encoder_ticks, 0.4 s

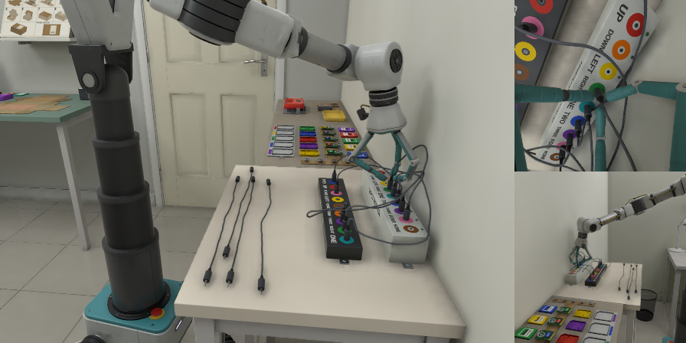R joints 67 5 -93 56 63 -65 49, 720 22 69, 21 3 -98, 97 14 21, 18, tips 0 -16 168, 14 8 167, -13 8 167. Torso joints 513. Base. Camera 611 -817 426, -24 90 -38, 97 25 0
2814,2108,993,2688,2769,1305,2607,18,0,-16,168,14,8,167,-13,8,167,513,0,0,2048

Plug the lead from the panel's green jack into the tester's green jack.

2814,2108,993,2689,2769,1304,2608,7,0,-9,168,8,5,167,-8,5,167,513,0,0,2048
